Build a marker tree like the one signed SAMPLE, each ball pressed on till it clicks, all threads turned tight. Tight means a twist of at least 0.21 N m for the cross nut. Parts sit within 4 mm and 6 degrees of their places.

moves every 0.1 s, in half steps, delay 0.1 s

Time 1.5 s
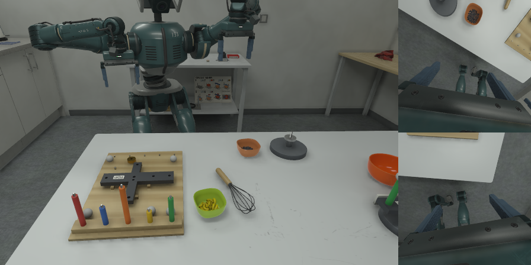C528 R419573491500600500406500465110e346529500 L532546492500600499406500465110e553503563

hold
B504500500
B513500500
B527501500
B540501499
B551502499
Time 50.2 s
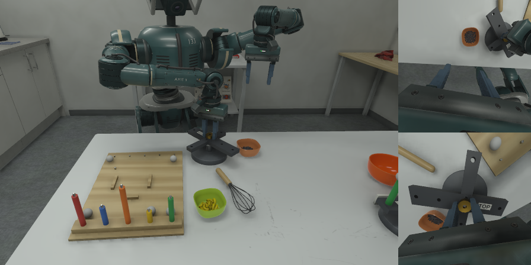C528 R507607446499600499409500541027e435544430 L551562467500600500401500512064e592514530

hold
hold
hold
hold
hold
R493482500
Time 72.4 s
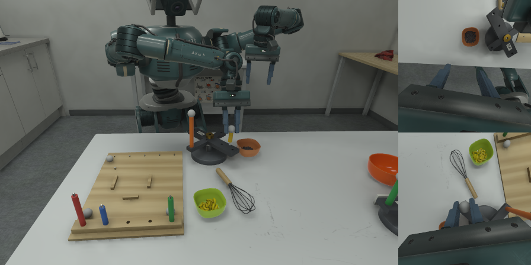C528 R525590423504591460400500490023e448525438 L551562467500600500401500512064e592514530

R509522508
hold
hold
hold
R499502502498500499500
R499506506498500496500
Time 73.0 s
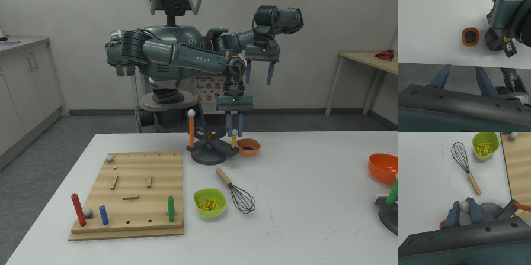C528 R527594424504591460400500490023e452528439 L551562467500600500401500512064e592514530

R497508505498500496500
R499510502
R500514500
R500516500
R500518500
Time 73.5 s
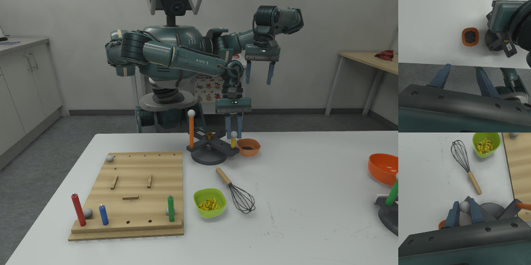C528 R526597425506591458401502490023e452528439 L551562467500600500401500512064e592514530

R500520500
R500514500
hold
hold
R500502500500500500513
hold
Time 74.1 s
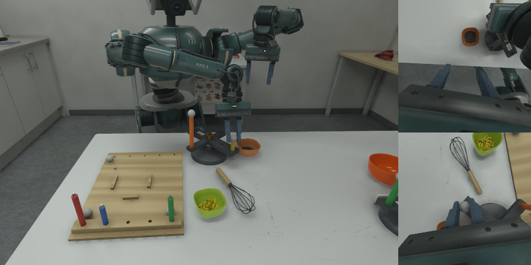C528 R526599425506591458401502490023e452530438 L551562467500600500401500512064e592514530

R500502500
hold
hold
hold
R499480497
R497462489
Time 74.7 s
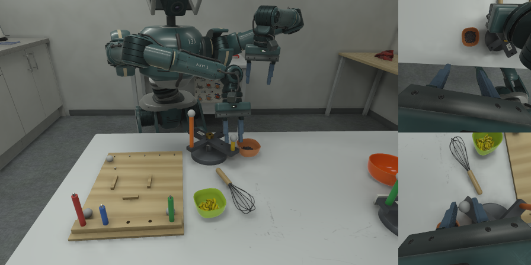C528 R526600425506591458401502490036e452530438 L551562467500600500401500512064e592514530

R493462465e485476498
R485476440e477488491
R471492415e466504482
R458508403e459514478
R446516398
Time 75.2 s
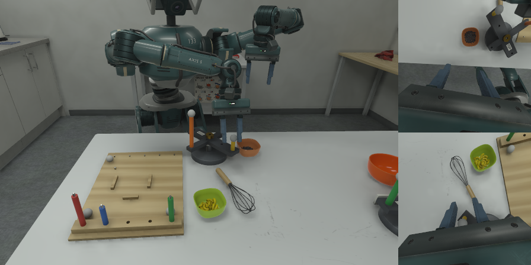C528 R522593411506591458400502490036e447528436 L551562467500600500401500512064e592514530

R440518401
R431522408501500503500
R425524416e447514483
R420524422e444508485
R415524428
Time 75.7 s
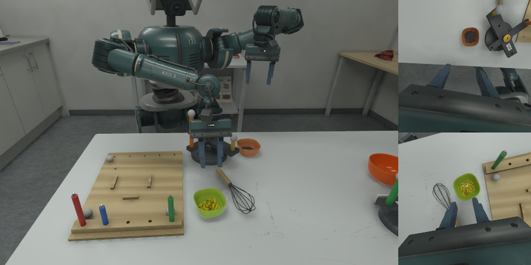C528 R504599387504591459400500490036e433532431 L551562467500600500401500512064e592514530

R408528436
R407530445
R420538459
R438546475502500501500
R465548488e481514500
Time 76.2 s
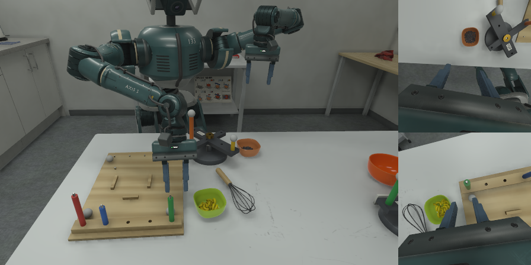C528 R482607372505591459401501490036e416537428 L551562467500600500401500512064e592514530

R487538495e498514499
R498520499e505508499
Re503502499
hold
R502500501
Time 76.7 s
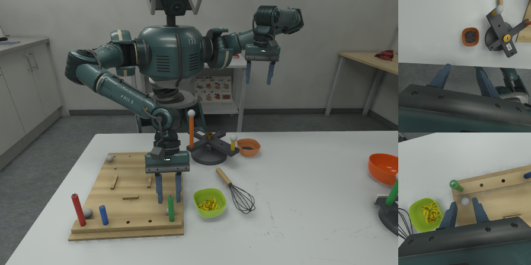C528 R478614371504591460400500490036e414540428 L551562467500600500401500512064e592514530

hold
hold
R501520494
R501538487
R502546489
